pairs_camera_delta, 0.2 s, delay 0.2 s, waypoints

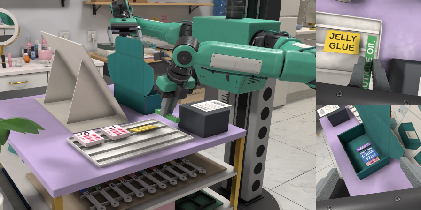R -129 -258 1425, 18 82 -54, -97 6 -24, 110. L 27 18 1059, -24 79 57, 83 -14 54, 14. Base. Camera 406, 3 -95 -30

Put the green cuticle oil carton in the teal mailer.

R: position x=+0 y=+0 z=+0 rotation rx=+0.1 ry=+0.0 rz=+0.1 | L: position x=-1 y=-5 z=-2 rotation rx=+0.1 ry=-0.4 rz=+0.3 grip=-14 | base forward=+1 left=-1 turn_left=+0.0
